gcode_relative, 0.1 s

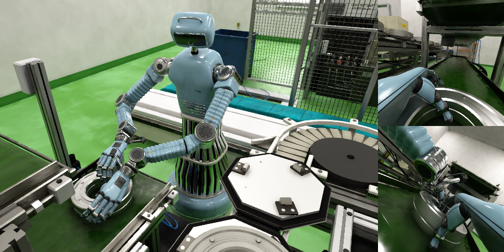R 639 -91 36, 38 15 -91, 85 33 40, 92, tips 16 35 127, 25 144 127, 7 143 127, -11 144 123, -28 147 106. L 809 -33 41, 38 -60 -70, -89 -45 -10, 87, tips 16 -37 127, 25 -141 127, 6 -141 127, -11 -141 122, -27 -145 106. Camera 1228 633 782, -75 -44 -49, -51 86 0

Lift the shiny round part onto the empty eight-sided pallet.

T1 G91 G1 X0.0 Y0.0 Z0.0 A0.0 B0.0 C0.0 S90.6
T1 M100 (thumb) 0.0 2.9 0.6
T1 M100 (index) 0.0 -3.1 0.3
T1 M100 (middle) 0.3 -1.7 0.3
T1 M100 (ring) 0.0 -2.1 0.0
T1 M100 (little) 0.0 -2.8 0.1
T2 G91 G1 X-0.3 Y0.3 Z0.0 A0.0 B0.0 C0.0 S85.4
T2 M100 (thumb) 0.1 -2.9 0.7
T2 M100 (index) 0.0 2.5 -0.2
T2 M100 (middle) 0.0 2.4 0.0
T2 M100 (ring) 0.0 2.4 0.0
T2 M100 (little) 0.3 2.2 -0.1
